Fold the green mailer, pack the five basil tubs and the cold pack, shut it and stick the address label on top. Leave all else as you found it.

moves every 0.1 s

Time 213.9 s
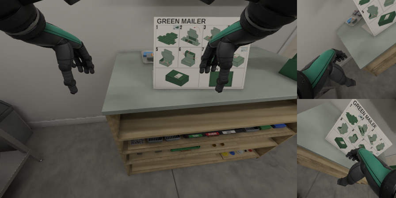C540 R542537315504600497500503600083t515498624i521596626m504596625r487596622l472597606e605540270 L456538314500600500500500400083t515503625i521405626m504404625r488404622l473404607e395545268 E500524

B497548496
B497544496
B498540496
B498536497
B498532497
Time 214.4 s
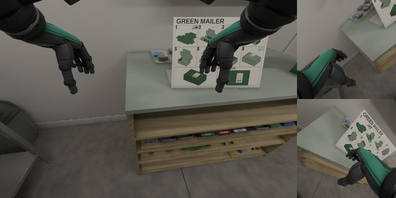C540 R542537315504600497500502600083t515498624i521596626m504596625r487596622l472597606e605540270 L456538314501600500500500400083t515503625i521405626m504404625r488404622l473404607e395545268 E500524

B498528498
B499523498
B499518498
B499514499
B500510500
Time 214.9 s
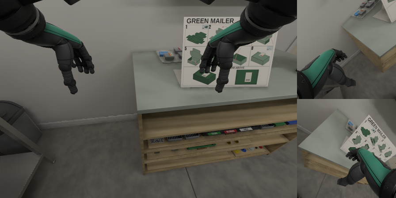C540 R542537315504600497500503600083t515498624i521596626m504596625r487596622l472597606e605540270 L456538314501600500500500400083t515503625i521405626m504404625r488404622l473404607e395545268 E500524

hold
hold
hold
hold
hold
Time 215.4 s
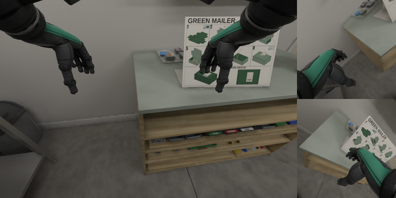C540 R542537315504600497500503600083t515498624i521596626m504596625r487596622l472597606e605540270 L456538314500600500500500400083t515503625i521405626m504404625r488404622l473404607e394545268 E500524

hold
hold
hold
B500501499
B501507496
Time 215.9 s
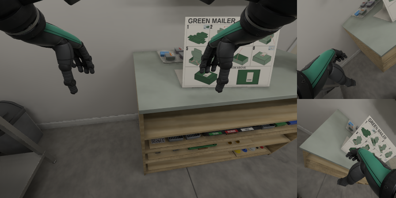C540 R542537315504600497500503600083t515498624i521596626m504596625r487596622l472597606e605540270 L456538314500600500500500400083t515503625i521405626m504404625r488404622l473404607e394545268 E500524

B503517490
B504527484
B506537478
B508546472
B510554467
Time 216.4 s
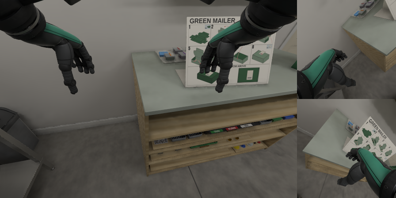C540 R542537315504600498500502600083t515498624i521596626m504596625r487596622l472597606e605540270 L456538314500600500500500400083t515503625i521405626m504404625r488404622l473404607e394545268 E500524

B510560464
B511564461
B512567459
B513569458
B513569458
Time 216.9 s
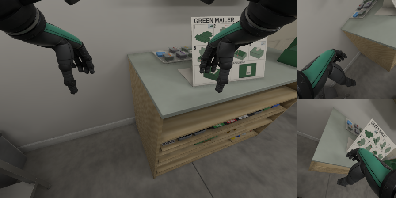C540 R542537315504600498500502600083t515498624i521596626m504596625r487596622l472597606e605540270 L456538314500600500500500400083t515503625i521405626m504404625r488404622l473404607e394545268 E500524

B512567459
B511562462
B510557466
B509550470
B507541475
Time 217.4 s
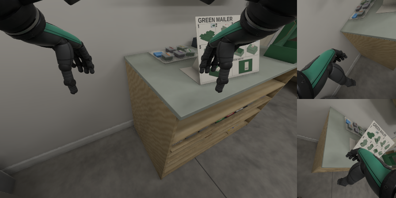C540 R542537315504600498500502600083t515498624i521596626m504596625r487596622l472597606e606540270 L456538314501600500500500400083t515503625i521405626m504404625r488404622l473404607e395545268 E500524

B505531481
B503522487
B502511493
B502504498
B505503499
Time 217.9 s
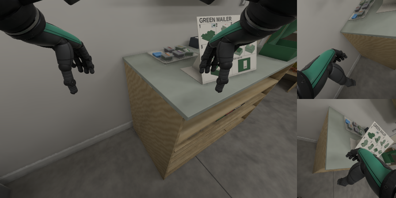C540 R542537315504600498500502600083t515498624i521596626m504596625r487596622l472597606e606540270 L456538314501600500500500400083t515503625i521405626m504404625r488404622l473404607e395545268 E500524

B509506497
B513509496
B517512495
B522515494
B526517493
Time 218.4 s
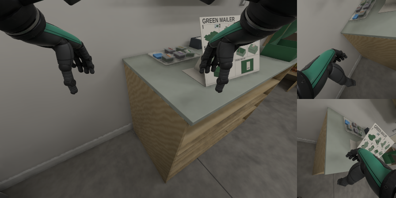C540 R542537315504600498500502600083t515498624i521596626m504596625r487596622l472597606e605540270 L456538314500600500500500400083t515503625i521405626m504404625r488404622l473404607e394545268 E500524

B529519492
B531521491
B534524490
B537525489
B539526489
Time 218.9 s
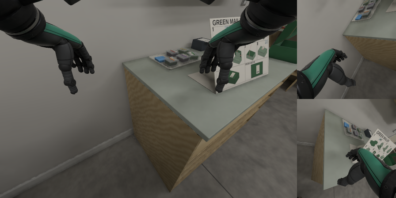C540 R542537315504600498500502600083t515498624i521596626m504596625r487596622l472597606e605540270 L456538314500600500500500400083t515503625i521405626m504404625r488404622l473404607e395545268 E500524

B539527489
B540527488
B541527488
B541527488
B539527489
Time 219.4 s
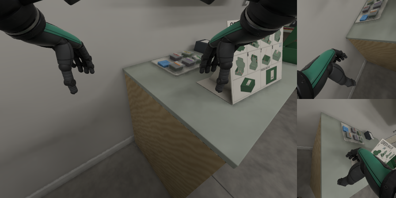C540 R542537315504600498500502600083t515498624i521596626m504596625r487596622l472597606e605540270 L456538314500600500500500400083t515503625i521405626m504404625r488404622l473404607e395545268 E500524

B538526489
B536525489
B534523490
B531521491
B528519492
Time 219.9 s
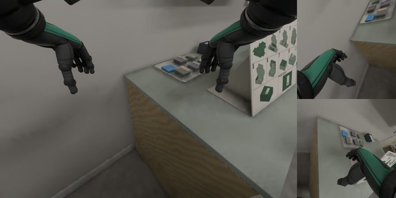C540 R542537315504600497500503600083t515498624i521596626m504596625r487596622l472597606e605540270 L456538314500600500500500400083t515503625i521405626m504404625r488404622l473404607e395545268 E500524

B525517493
B521515494
B517512495
B513509496
B509506498
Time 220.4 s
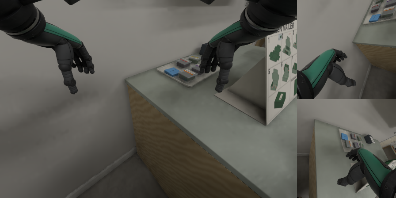C540 R542537315504600497500503600083t515498624i521596626m504596625r487596622l472597606e605540270 L456538314501600500500500400083t515503625i521405626m504404625r488404622l473404607e395545268 E500524

hold
hold
hold
hold
hold
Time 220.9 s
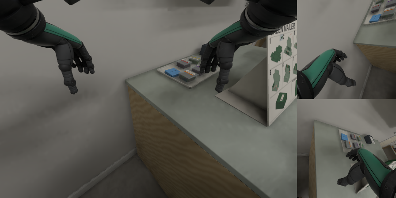C540 R542537315504600498500502600083t515498624i521596626m504596625r487596622l472597606e605540270 L456538314500600500500500400083t515503625i521405626m504404625r488404622l473404607e394545268 E500524

R495501509500503500500e497494503 L501499498
R489502518501507500500e492487507 L503497494e499494500
R482504531501513501500e485480513 L505494490e497489499
R476506543501517501500e477474518 L506493487e496486499
R471507551502520501500e469467520 L507492486e497484499
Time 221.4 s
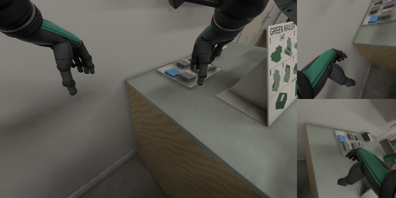C540 R535539327503600497517502599083t515498624i521596626m504596625r487596622l472597606e599532275 L458536310500600500500500400083t515503625i521405626m504404625r488404622l473404607e394542268 E500524

R471508554503522501500e464464518 L507492485e497484499
R481507552503523501500e463471516 L506492486e498485498
R494508548503524501500e464485514 L505494489e498487498
R510509544502525501500e471495511 L504496494e498491498
R523511540501526501500 L502498497e498494498
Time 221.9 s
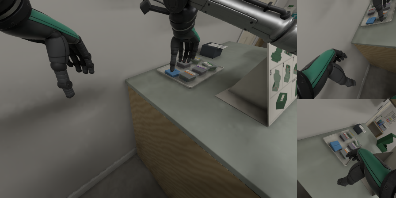C540 R528543353500600499556501583083t515498624i521596626m504596625r487596622l472597606e580520284 L461533304500600500500500400083t515503625i521405626m504404625r488404622l473404607e392535267 E500524

R532511538501525500500
R536512537501523499500
R536512536501518499500
R534513535501513500500
R527511528501507500500
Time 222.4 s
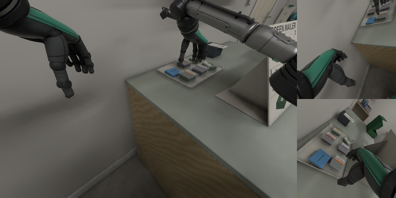C540 R546549373500600499582501557083t515498624i521596626m504596625r487596622l472597606e568521287 L461533304500600500500500400083t515503625i521405626m504404625r488404622l473404607e392534266 E500524

R519509520
R510504510
hold
R500500500
hold
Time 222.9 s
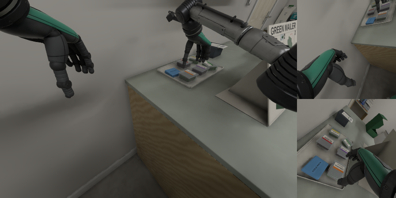C540 R551551378500600500583500556083t515498624i521596626m504596625r487596622l472597606e564522288 L461533304500600500500500400083t515503625i521405626m504404625r488404622l473404607e392534267 E500524

R500502500
R499509500
R499517499
R498526499
R499531499500499500500
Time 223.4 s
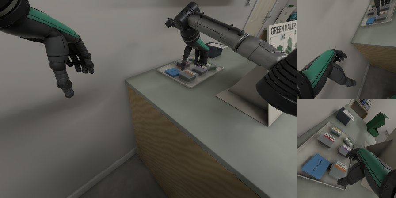C540 R550558378500600500583500556083t515498624i521596626m504596625r487596622l472597606e566525288 L461533304500600500500500400083t515503625i521405626m504404625r488404622l473404607e392534266 E500524

R499531499e509512499
R500525499
R500516500
R500511499
hold
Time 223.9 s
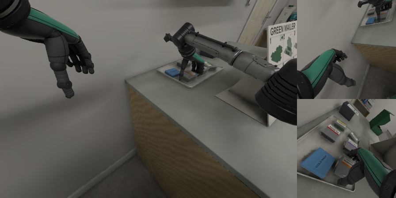C540 R550570378500600500583500556083t515498624i521596626m504596625r487596622l472597606e569531288 L461533304500600500500500400083t515503625i521405626m504404625r488404622l473404607e392534266 E500524

R500501500
hold
Rt500506500i500495500m500495500r500495500l500495502
Rt500512500i500490500m500489500r500489500l500490503
Rt500512500i500489500m500488500r500488500l500490503
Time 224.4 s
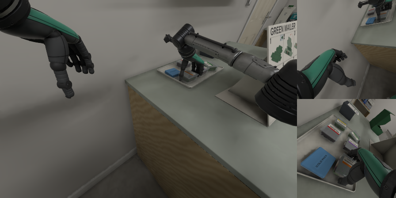C540 R550570378500600500583500556073t515503624i521591626m504591625r487591622l472592608e569531288 L461533304500600500500500400083t515503625i521405626m504404625r488404622l473404607e392534266 E500524

Rt500512500i500489500m500488500r500488500l500492501
Rt500503500i500501500m500501500r501500500l500498500
Rt500510500i499500500m500501499r501500500
Rt499516500i500498500m500501499
Ri500495500m500497500r500499500
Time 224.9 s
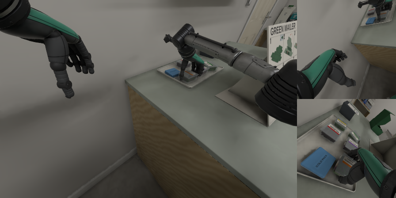C540 R550570378500600500583500556067t516506624i521589626m504589625r488588622l472586609e569531288 L461533304500600500500500400083t515503625i521405626m504404625r488404622l473404607e392534266 E500524

Rt499514500i500492500m500495500l501499500
Rm500494500
hold
Ri500493500l500499500
Rm500496499
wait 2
R500494500
R500487500
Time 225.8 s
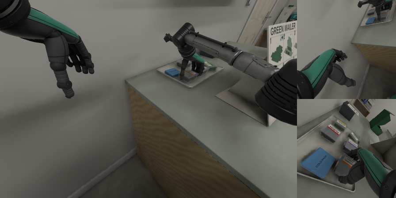C540 R550569378500600500583500556067t515506625i521588625m504588625r488588622l472585609e569530288 L461533304500600500500500400083t515503625i521405626m504404625r488404622l473404607e392534266 E500524

R500476500
R499469498
R495464493
R488463487
R479468478500497500500
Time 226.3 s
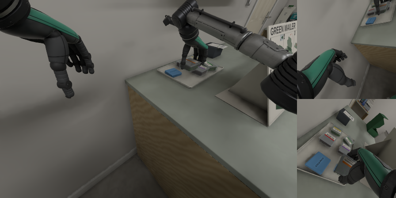C540 R547552374500600500582500557067t515506625i521588625m504588625r488588622l472585609e568524287 L461533304500600500500500400083t515503625i521405626m504404625r488404622l473404607e392534266 E500524

R472475469500492500500e517489495
R468481465500486500500e523493493
R467485463500481500500e523497493
R467488463499477500500e521498493
R469489463499475501500
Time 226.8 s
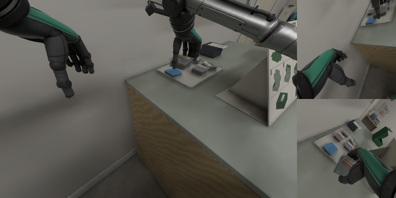C540 R532544358501600501564499576067t515506625i521588625m504588625r488588622l472585609e578520284 L461533304500600500500500400083t515503625i521405626m504404625r488404622l473404607e392534266 E500524

R479490459499476501500
R491490455499478501500
R505489450499480500500e539493479
R515488445499481500500e544490472
R521488442498482500500e545496468
